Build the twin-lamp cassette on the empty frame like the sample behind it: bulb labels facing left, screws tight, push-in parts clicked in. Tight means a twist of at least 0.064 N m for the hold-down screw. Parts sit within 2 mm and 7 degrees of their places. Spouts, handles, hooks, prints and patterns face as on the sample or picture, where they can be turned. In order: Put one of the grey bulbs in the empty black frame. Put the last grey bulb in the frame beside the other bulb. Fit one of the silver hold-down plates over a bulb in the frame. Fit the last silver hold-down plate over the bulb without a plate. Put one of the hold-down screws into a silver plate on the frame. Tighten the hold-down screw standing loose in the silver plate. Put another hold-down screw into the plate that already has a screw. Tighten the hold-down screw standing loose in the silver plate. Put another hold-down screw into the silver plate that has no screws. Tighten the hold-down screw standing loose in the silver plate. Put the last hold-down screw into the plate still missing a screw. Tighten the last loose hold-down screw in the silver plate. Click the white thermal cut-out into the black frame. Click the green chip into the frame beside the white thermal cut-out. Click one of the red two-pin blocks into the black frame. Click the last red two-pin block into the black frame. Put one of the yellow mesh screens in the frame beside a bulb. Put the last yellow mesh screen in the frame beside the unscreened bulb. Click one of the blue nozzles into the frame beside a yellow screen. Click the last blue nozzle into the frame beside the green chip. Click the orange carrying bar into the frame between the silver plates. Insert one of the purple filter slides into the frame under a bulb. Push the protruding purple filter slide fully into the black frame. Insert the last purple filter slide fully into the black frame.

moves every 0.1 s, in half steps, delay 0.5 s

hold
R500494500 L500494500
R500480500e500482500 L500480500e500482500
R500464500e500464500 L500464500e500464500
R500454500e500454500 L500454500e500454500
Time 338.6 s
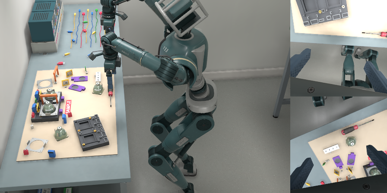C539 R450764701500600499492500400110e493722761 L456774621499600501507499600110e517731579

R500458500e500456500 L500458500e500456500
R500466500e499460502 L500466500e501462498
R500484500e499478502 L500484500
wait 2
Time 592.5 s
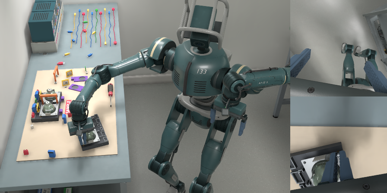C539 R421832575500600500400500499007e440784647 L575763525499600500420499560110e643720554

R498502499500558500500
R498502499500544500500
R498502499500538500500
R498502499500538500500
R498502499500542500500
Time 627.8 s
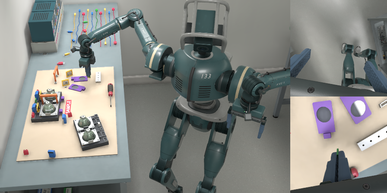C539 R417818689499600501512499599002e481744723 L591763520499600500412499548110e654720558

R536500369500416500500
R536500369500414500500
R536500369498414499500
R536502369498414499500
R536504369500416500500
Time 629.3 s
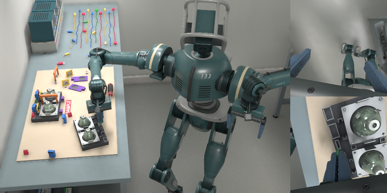C539 R441824601500600501405500468002e434776675 L591763520499600500412499548110e654720558

hold
R500502500
R499508502499500502500
R499512502
R500512500
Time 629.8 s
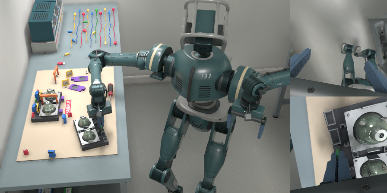C539 R441827600500600500406500467002e434777674 L591763520499600500412499548110e654720558

R500512500
R500514500
R500516500
R500518500
R500518500
R500518500
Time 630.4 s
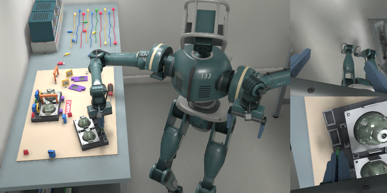C539 R441829600499600500406499467002e434777675 L591763520499600500412499548110e654720558

hold
hold
R500512500
R500508500
R500502500
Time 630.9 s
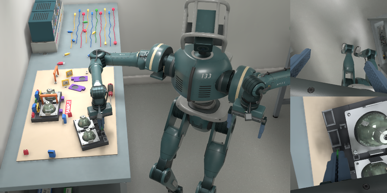C539 R441830600499600500406499467002e434778675 L591763520499600500412499548110e654720558

R500498500
R500496500
hold
hold
R500500500
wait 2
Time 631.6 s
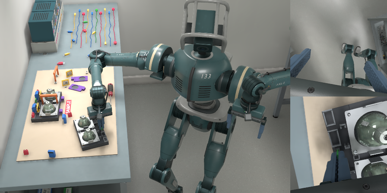C539 R441830600500600500406500467002e434778675 L591763520499600500412499548110e654720558

hold
R500500500500500500510
hold
hold
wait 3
R500484500
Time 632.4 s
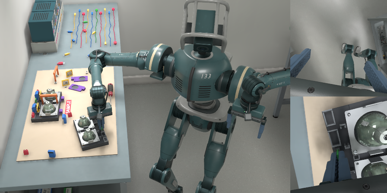C539 R441830600500600500406500467012e434778675 L591763520499600500412499548110e654720558

R499466502
R493446505500506500500
R483440511500516500511
R464452526500534500500
R445474539500552500500
R425490555501572498500
R411498566501586498500
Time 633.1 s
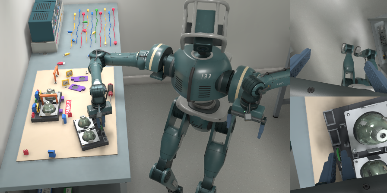C539 R441826601499600500406499467012e434776675 L591763520499600500412499548110e654720558

R401502572500596500500
R398506572502598501500
R403520571502594501500
R408534566500588500500
R422548556499574502500
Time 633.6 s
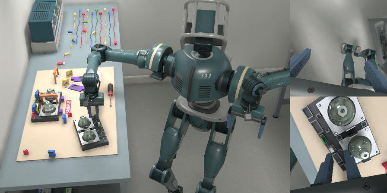C539 R428817610500600500401500511023e437770685 L591763520499600500412499548110e654720558

R441554543501556503500
R464546526502534501500
R482530513500518500500
R494514503
hold
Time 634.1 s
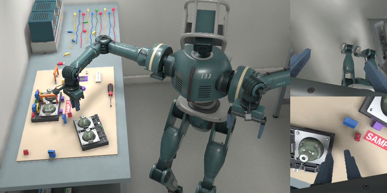C539 R403822628501600500441500581023e441765692 L591763520499600500412499548110e654720558

R500500500
hold
R500502500
R500506500
R501514498502502501500
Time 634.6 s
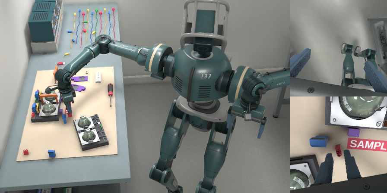C539 R396830633500600500461500592023e441765692 L591763520499600500412499548110e654720558

R501524498
R501530498
R499526502
R500520500
R500510500
hold
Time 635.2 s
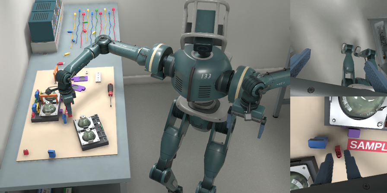C539 R396833633500600501462499592023e440766692 L591763520499600500412499548110e654720558

hold
R500500500500500500477
hold
hold
hold
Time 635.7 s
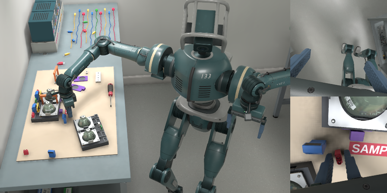C539 R396837633500600501462499592023e440766691 L591763520499600500412499548110e654720558

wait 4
R503486499498498499500
R505470498498494499500
R515442497500480500500
R530426495500464500500
R548428491500444500500
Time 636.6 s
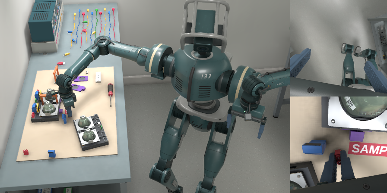C539 R396837633500600501462499592010e440766691 L591763520499600500412499548110e654720558

R561446487500426500500e513492523
R570472488500414500500e513490518
R576488486500408500500e513488518
R578500485501406498500e508492511
R575502483501408498500
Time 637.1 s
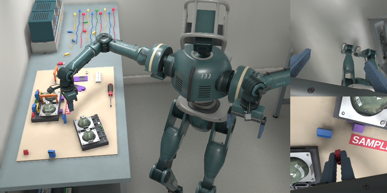C539 R404822631499600500435499576010e442763695 L591763520499600500412499548110e654720558

R568512487501416498500
R563524488500424500500
R548534491498442499500
R531538494499462497500
R515532497501480498500
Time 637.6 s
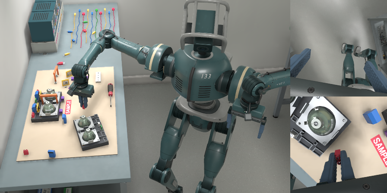C539 R423820628499600501400499504010e445761698 L591763520499600500412499548110e654720558

R505522498
R500510500
hold
hold
hold
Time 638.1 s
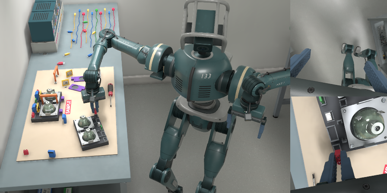C539 R432828626500600501406500466010e445761698 L591763520499600500412499548110e654720558

R500502500
R501506498
R501512498
R500512500
R500512500
R500512500
R500512500
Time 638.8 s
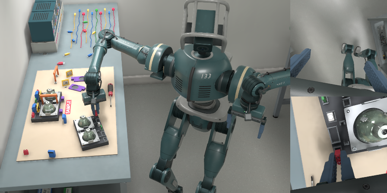C539 R432829626500600501406500467010e445761698 L591763520499600500412499548110e654720558

R500512500
R500516500
hold
R500518500
hold
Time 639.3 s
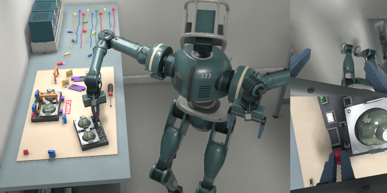C539 R432832626500600500406500467010e444761698 L591763520499600500412499548110e654720558

hold
R500512500
R500506500
R500502500
R500498500
R500496500
hold
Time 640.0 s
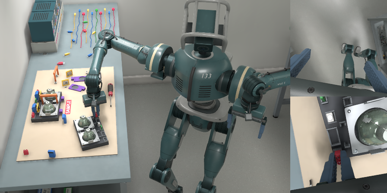C539 R432832626499600500406500467010e444761697 L591763520499600500412499548110e654720558

hold
R500496500500500500510
R500496500500500500507
R500498500
hold
hold
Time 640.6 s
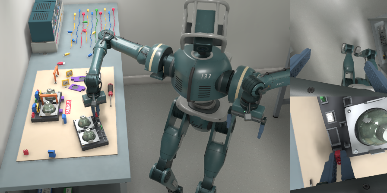C539 R432831626500600501406500467010e444761698 L591763520499600500412499548110e654720558

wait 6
R502484501
R502464501
R500436500
R500420500
R500428500
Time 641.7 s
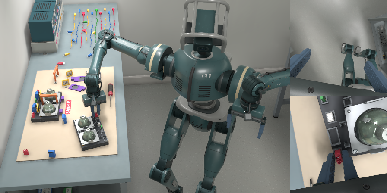C539 R432831626500600501406500467017e444761698 L591763520499600500412499548110e654720558

R500450500
R498476499
hold
R500500500
hold
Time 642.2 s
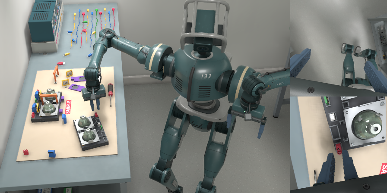C539 R432816626500600500406500467017e446760699 L591763520499600500412499548110e654720558

B501500501
B504498509
B511496523
B520493540
B528491554
B533489565
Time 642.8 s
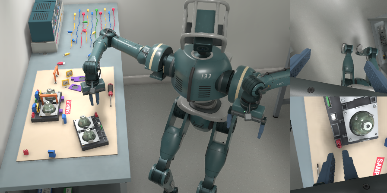C539 R432813626500600501406500467017e445760699 L591763520499600500412499548110e654720558

B536488571
B537488572
B535489568
B530491560
B524492548
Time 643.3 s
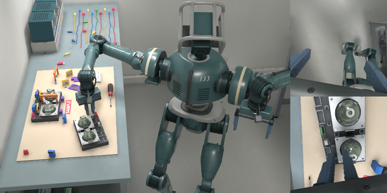C539 R427813593500600501413500451017e429760672 L602763517499600500405499531110e657720565

B516494533
B508497516
R501500503498500499500
hold
hold
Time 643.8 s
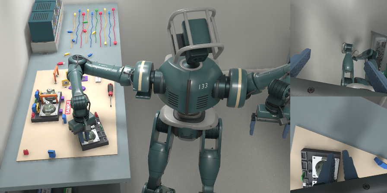C539 R428813552499600501426500433017e413760628 L615763515499600500401499510110e659720575

hold
hold
hold
R487500502500510500500
R472500506500524500506
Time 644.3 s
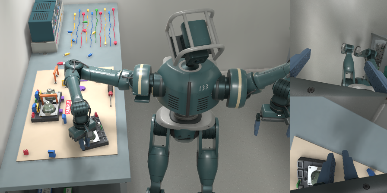C539 R429813550500600500427500432017e412760623 L616763515499600499400499509110e659720576

R446500512500546500500
R423500518500564500500
R400500521500584500500
R388502524500596500500
R382502525502600501500
R380502525502600501500e500502500
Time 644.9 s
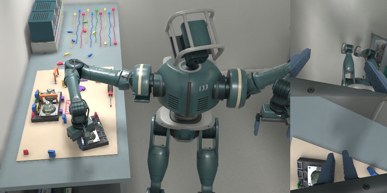C539 R425813550500600500420500441023e413758625 L616763515499600499400499509110e659720576

R380508525501600503500
R381520523499600502500
R381538523499600502500
R383554524502598501500
R394562520502590501500
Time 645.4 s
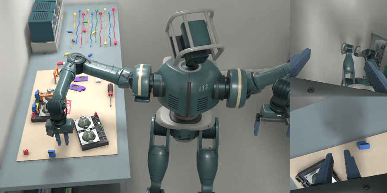C539 R398813556500600500401500516023e414755629 L616763515499600499400499509110e659720576

R409562517501578503500
R434548513501556503500
R460532508499534502500
R481514501499516502500
R496504500
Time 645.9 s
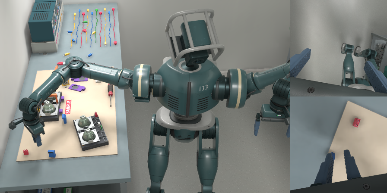C539 R367821563500600500451500587023e412760621 L616763515499600499400499509110e659720576

hold
hold
R501506498500498500500
R501514498500496500500
R501524498
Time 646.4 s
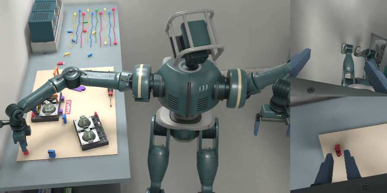C539 R355830566499600500486500599023e410765615 L616763515499600499400499509110e659720576

R500530500
R500528500
R499520502
hold
hold
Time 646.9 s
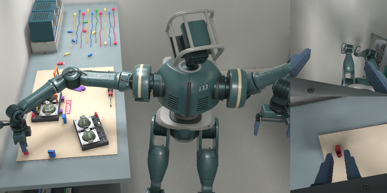C539 R355832566499600500485500599023e410765614 L616763515499600499400499509110e659720576

hold
R500500500500500500477
hold
hold
hold
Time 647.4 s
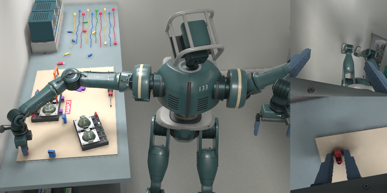C539 R355837566499600500484500599023e410766614 L616763515499600499400499509110e659720576

hold
hold
hold
hold
R501486498
